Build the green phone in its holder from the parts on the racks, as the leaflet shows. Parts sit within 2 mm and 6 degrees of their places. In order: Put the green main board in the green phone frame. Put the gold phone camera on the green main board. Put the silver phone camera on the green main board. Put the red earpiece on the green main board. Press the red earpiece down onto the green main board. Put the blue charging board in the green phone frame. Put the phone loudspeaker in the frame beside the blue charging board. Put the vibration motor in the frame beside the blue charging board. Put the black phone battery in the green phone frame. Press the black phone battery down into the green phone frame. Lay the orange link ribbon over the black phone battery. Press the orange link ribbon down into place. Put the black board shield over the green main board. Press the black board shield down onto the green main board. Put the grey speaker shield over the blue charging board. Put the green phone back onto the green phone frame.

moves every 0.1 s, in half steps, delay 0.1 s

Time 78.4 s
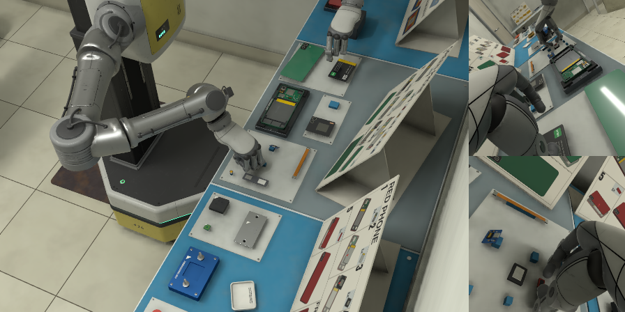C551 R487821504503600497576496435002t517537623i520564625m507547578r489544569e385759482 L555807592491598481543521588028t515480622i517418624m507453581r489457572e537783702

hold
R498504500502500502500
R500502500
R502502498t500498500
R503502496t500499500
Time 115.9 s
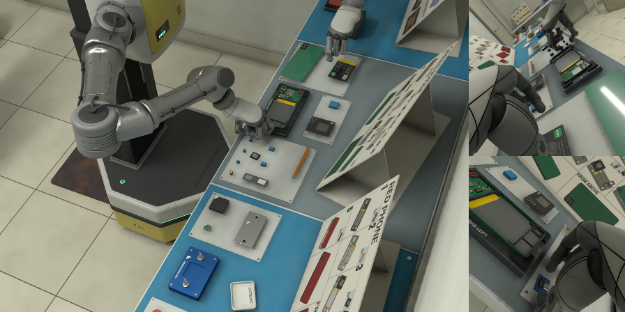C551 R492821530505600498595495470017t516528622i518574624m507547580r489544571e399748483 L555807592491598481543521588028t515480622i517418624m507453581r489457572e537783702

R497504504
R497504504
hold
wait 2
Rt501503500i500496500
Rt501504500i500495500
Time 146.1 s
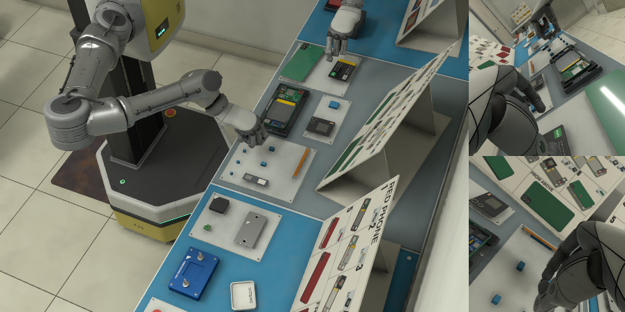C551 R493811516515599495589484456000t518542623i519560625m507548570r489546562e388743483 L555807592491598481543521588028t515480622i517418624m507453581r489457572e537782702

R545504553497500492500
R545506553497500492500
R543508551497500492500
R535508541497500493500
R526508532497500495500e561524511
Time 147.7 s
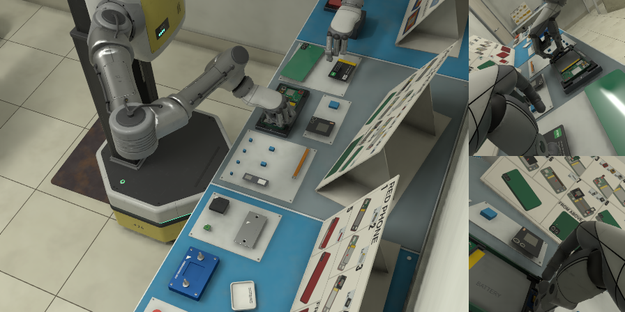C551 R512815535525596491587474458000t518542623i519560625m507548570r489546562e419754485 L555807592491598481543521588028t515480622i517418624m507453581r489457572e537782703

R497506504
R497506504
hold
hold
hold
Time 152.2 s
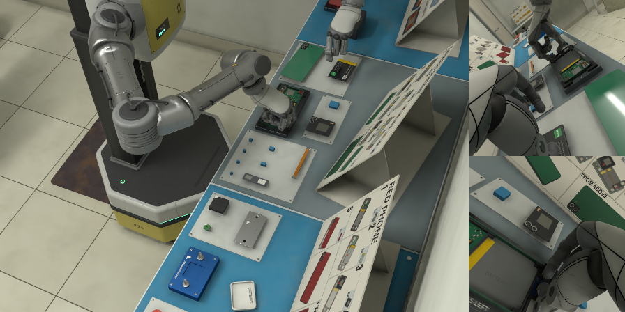C551 R509817537494600507590508457000t518539622i519563624m507547578r489543571e422751486 L555807592491598481543521588028t515480622i517418624m507453581r489457572e537782703

R498506502m500500502
hold
hold
R498498502 L500500500500492500500t500502501i500499500
R498492502i499500501 L500500500502482500500t499503502i499496503
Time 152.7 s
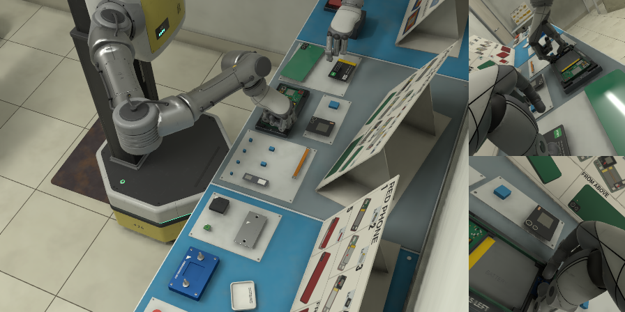C551 R509818537494600507590508457000t518539622i519563623m507547580r489543572e422751486 L555807592491598481542521588028t515480622i517418624m507453581r489457572e537782703

R498486500 L500500500504474501500t499503502
R499482496t500499500i500501500 L500502500504470501500t499502502i500498502
R504482488 L502502500504468501500
R509482479498500498500 L504502501504468501500
R513484467497500495500 L502502500504468501500
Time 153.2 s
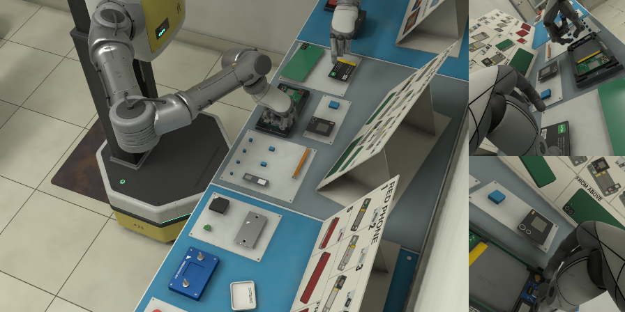C551 R510814534494600506590508457001t518538622i519564624m507547580r489543572e421750486 L556807592495598483517517597034t514484625i516414627m507453581r489457572e536781707

R516488456495502493500 L502502498504468501500
R517494448495502493500 L502502498504468501500
R518498446495500493500 L502504500504470501500
R520500446495500491500 L502504500504470501500
R519502448495500491500 L500504498504468501500
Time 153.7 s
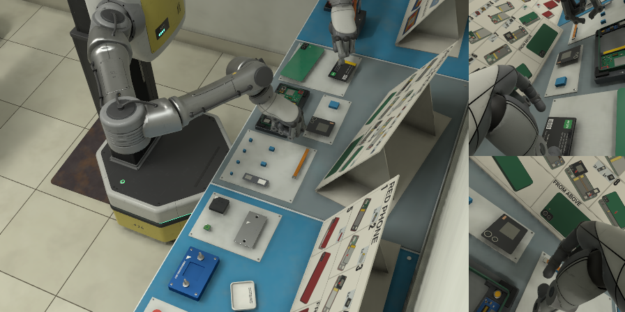C551 R515811521500600502590501456001t518538622i519564624m507547580r489543572e416748485 L557808592498599486487513598034t514484625i516414627m507453581r489457572e535782708

R517504448493500493500 L502506498504468501500
R517506450493500493500 L502506498506468501500
R514508460495502493500 L502506498506468501500
R510508469 L502506498504470501500
R507510479498500498500 L502506500504470501500
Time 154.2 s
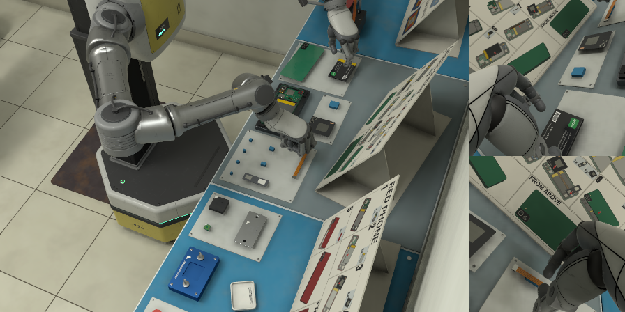C551 R520813507505600497589494456001t518538622i519564624m507547580r489543572e412750484 L559809591500600491458508590034t514484625i516414627m507453581r489457572e535784705

R506512487 L502506500506468501500
R503512492 L502508498506468501500
R503512494 L502510498506468501500
R500510498 L502508498504470501500
R498506502 L502508500506470501500
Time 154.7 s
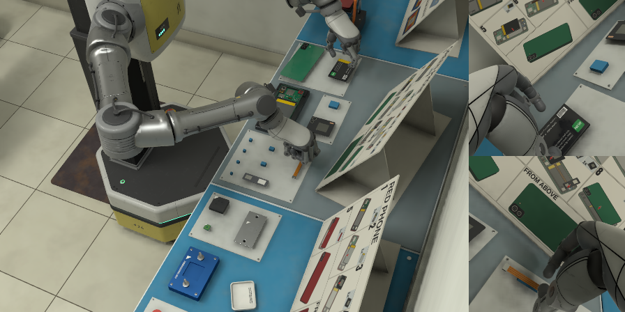C551 R522816503506600497590493456001t518538622i519564624m507547580r489543572e412751484 L560811590501600495433504574034t514484625i516414627m507453581r489457572e536787699

R497502504 L502510500506468501500
L502510498506468499500
L502508498504474499500
L500506500504480501500e503500466
L500504502
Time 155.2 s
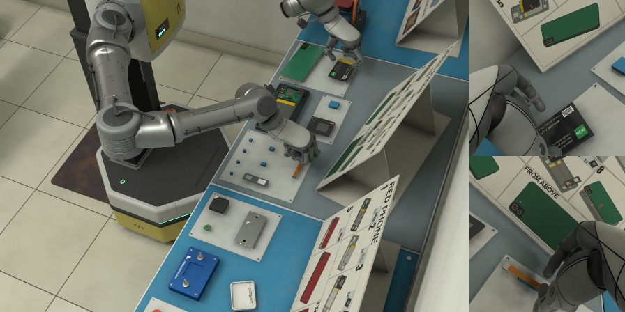C551 R522816503506600497589493456001t518538622i519564624m507547580r489543572e412752484 L561813590501600500415501553034t514484625i516414627m507453581r489457572e537788691

L498502502502496500500
hold
hold
hold
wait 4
L496508501498502500500
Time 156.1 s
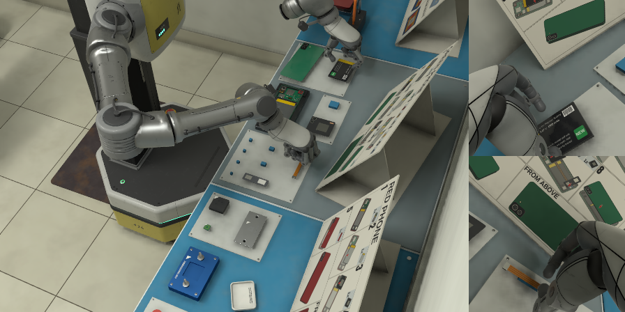C551 R522816503506600497589493456001t518538622i519564624m507547580r489543572e412752484 L561814590500600501413500550034t514484625i516414627m507453581r489457572e537788690

L494514501496502499500
L494516501
L494516501
L496514499
L498512502
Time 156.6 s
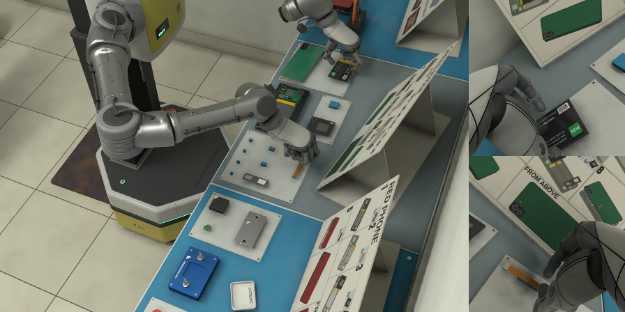C551 R522816503506600497589493456001t518538622i519564624m507547580r489543572e412752484 L560817590501600499414501551034t514484625i516414627m507453581r489457572e536790691

L498510502
L498506502
L498504502
hold
hold
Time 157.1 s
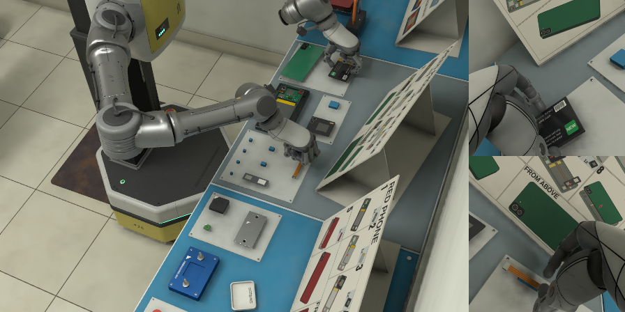C551 R522816503506600497589493456001t518538622i519564624m507547580r489543572e412752484 L560819590501600499414501551034t514484625i516414627m507453581r489457572e536791691

hold
Lt500497500i500503500m500500499r500500499
Lt500494499i500506499m500500497r500500497
Lt500494499m500500496
Lt500495499i501505499m500500496r500500497
Lt500495499i501505499m500500497r500500497
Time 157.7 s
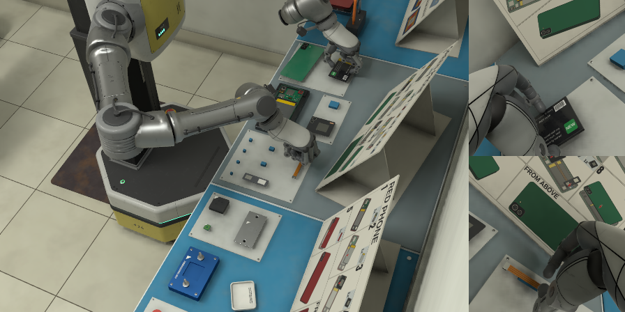C551 R522816503506600497589493456001t518538622i519564624m507547580r489543572e412752484 L560819590501600499414501551031t514482625i516416626m507453577r490457569e536791691

Lt500495499m500500497r500500497
Lt500495500m500500497r500500497
L498500502
L498498502t500495500i501506499m500500497r500499497
L498496502
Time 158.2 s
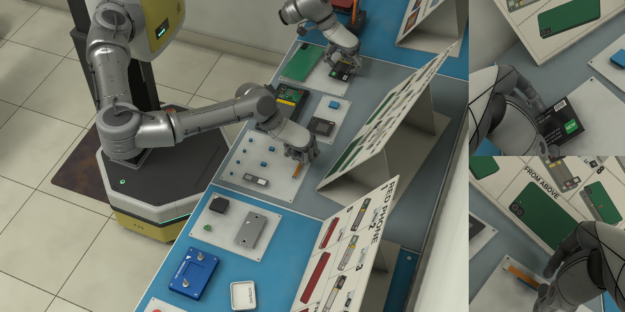C551 R522816503506600497589493456001t518538622i519564624m507547580r489543572e412752484 L560818590501600499414501551031t514482625i516416626m507453573r490456565e536791691

L497492504t500495499m500500497r500499497
L497490504
L498488502t500495499m500499498r500499498
L498490502
hold
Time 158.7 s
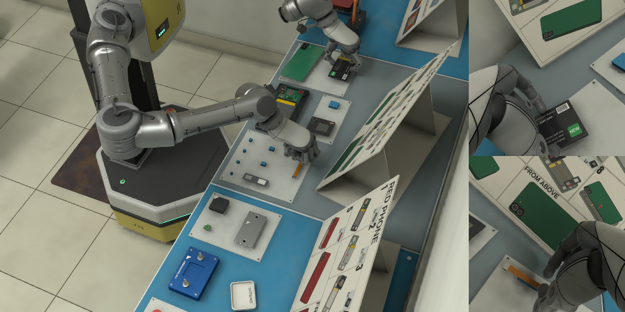C551 R522816503506600497589493456001t518538622i519564624m507547580r489543572e412752484 L560816590501600499414501551030t514481624i517418626m507453569r489455561e536790691

Lt500495499m500499499r499499500
hold
hold
L498502502
L498506502
L498508502
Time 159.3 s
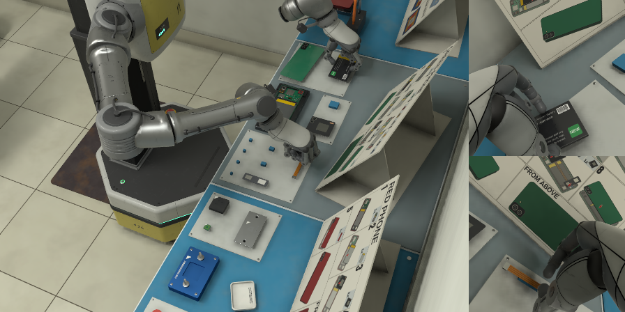C551 R522816503506600497589493456001t518538622i519564624m507547580r489543572e412752484 L561816590501600499414501551031t514481624i517417626m507451568r488454560e536790691

L498506502
L496506501
L496506501
L498504502
hold
